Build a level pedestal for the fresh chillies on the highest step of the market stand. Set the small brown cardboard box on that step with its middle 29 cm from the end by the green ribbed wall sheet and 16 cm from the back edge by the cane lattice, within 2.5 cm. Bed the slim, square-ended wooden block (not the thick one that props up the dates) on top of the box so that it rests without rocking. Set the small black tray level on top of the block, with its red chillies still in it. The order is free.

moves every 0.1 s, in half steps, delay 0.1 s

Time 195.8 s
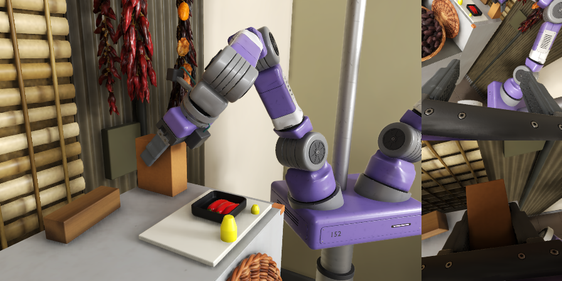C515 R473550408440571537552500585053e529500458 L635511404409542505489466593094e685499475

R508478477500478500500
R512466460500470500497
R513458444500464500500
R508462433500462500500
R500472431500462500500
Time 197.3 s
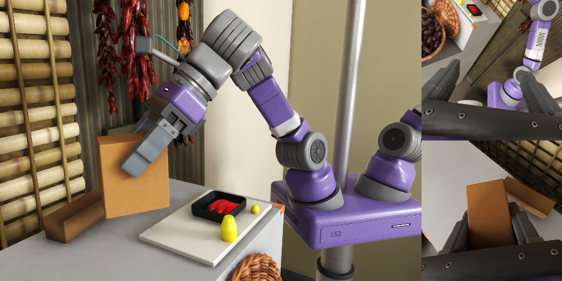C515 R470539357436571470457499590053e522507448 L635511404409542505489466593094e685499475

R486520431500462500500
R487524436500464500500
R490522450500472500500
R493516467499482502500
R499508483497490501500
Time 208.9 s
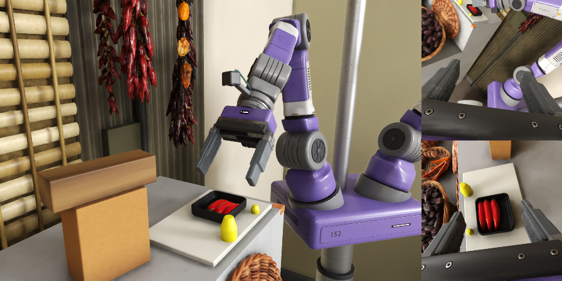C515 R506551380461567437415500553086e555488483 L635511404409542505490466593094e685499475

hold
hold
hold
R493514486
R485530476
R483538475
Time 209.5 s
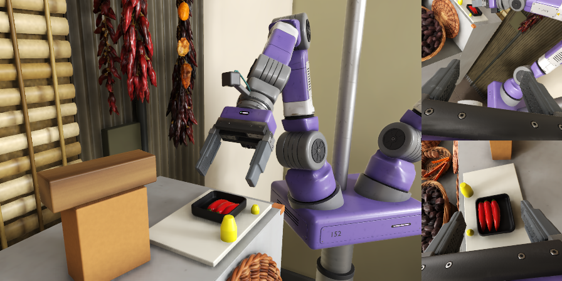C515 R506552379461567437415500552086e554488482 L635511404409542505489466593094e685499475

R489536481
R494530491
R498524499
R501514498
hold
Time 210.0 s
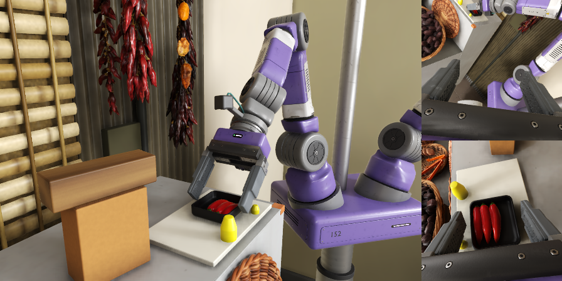C515 R503561375461567437415500553086e551489474 L635511404409542505489466593094e685499475

hold
R500500500500500500497
hold
hold
hold
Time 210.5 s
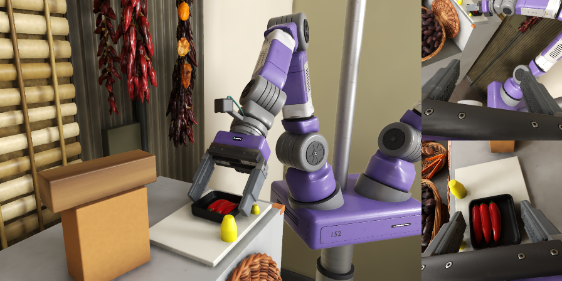C515 R503561374461567437415500553086e551489474 L635511404409542505489466593094e685499475

R500500500500500500497
hold
R500500500500500500497
hold
R500500500500500500497
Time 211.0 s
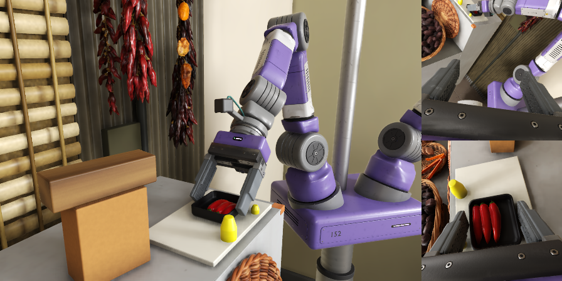C515 R503561374461567437415500553077e551489474 L635511404409542505489466593094e685499475

hold
R500500500500500500497
hold
R500500500500500500497
hold
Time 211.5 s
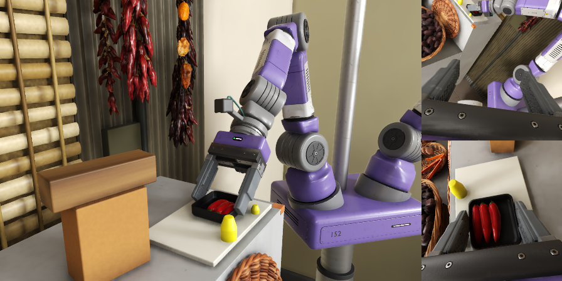C515 R503561374461567437415500553070e551489474 L635511404409542505489466593094e685499475

hold
hold
R488476504500502500500
R475450505500506500500
R471434500500508500500
R469426492500510500500
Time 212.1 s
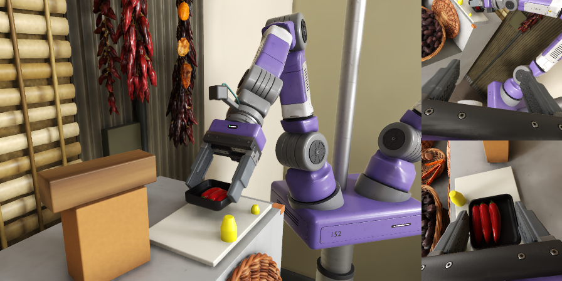C515 R500554375459567438417500555070e550489476 L635511404409542505489466593094e685499475

R471422483500510500500
R473422480500508500500
R473424475500508500500
R471426471500508500500
R467432463499508502500
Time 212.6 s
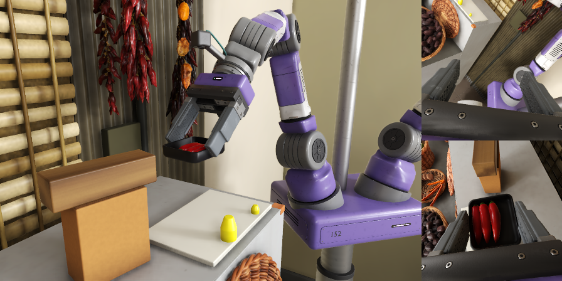C515 R492533370454567442421500562070e546490475 L635511404409542505489466593094e685499475

R462440453499508502500
R455456444500508500500
R450472438500508500500
R447486436497508501500
R445496437497508501500
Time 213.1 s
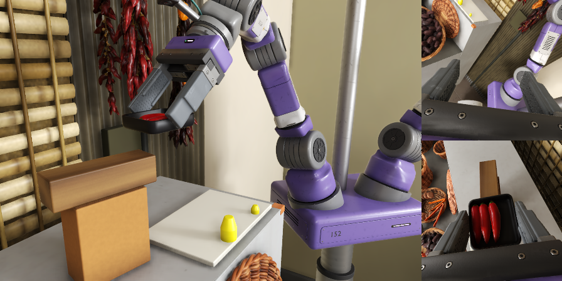C515 R478521354450568446427500568070e531499455 L635511404409542505489466593094e685499475

R449506440499508502500e463562415
R454514443499506502500
R462518456499506502500
R473514468
R486506486
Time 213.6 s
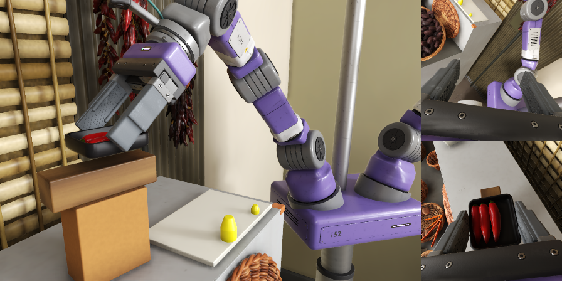C515 R467525340447567449430500572070e525515434 L635511404409542505489466593094e685499475

hold
hold
hold
R498506499
R497514501500502500500
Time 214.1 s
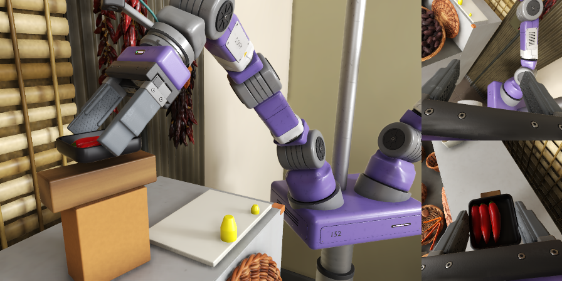C515 R467525340447567449430500572070e525515434 L635511404409542505489466593094e685499475

R496516502
R498514503500500500524
hold
R500502500
R500502500
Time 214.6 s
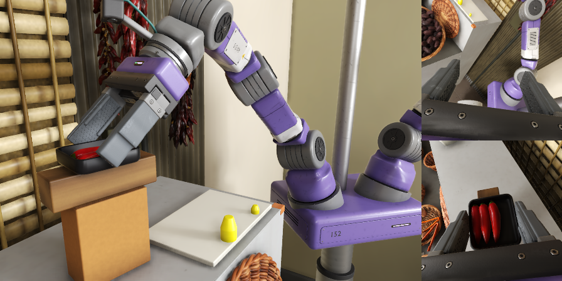C515 R466528340446567449431500572074e524514436 L635511404409542505490466593094e685499475

hold
hold
hold
hold
R514480514
R529458532
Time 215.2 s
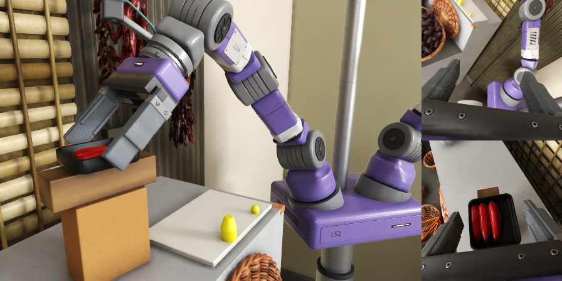C515 R466528341446567449431500572094e524514436 L635511404409542505489466593094e685499475

R541450551
R548456561
R540470553
R526484534
R512496515
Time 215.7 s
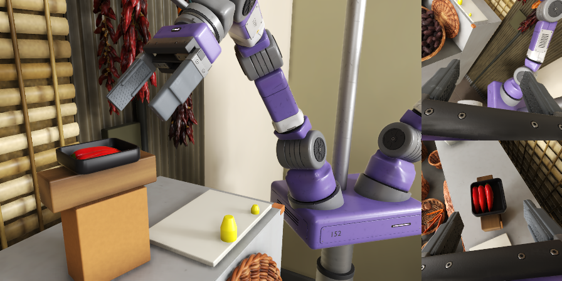C515 R477517354446567449431500572094e529502451 L635511405409542505490466593094e685499475

hold
hold
hold
hold
hold
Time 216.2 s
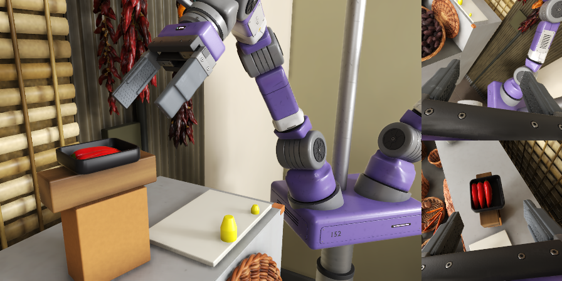C515 R478517355446567449431500572094e530500453 L635511404409542505490466593094e685499475

hold
hold
hold
hold
hold
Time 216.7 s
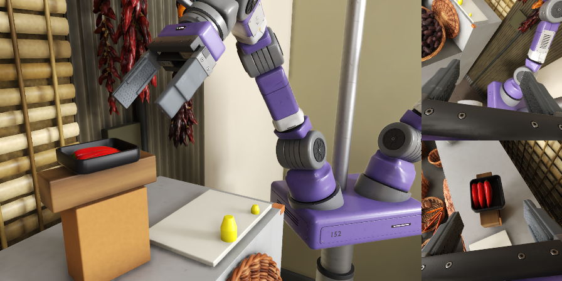C515 R478517355446567449431500572094e530500453 L635511404409542505489466593094e685499475

done
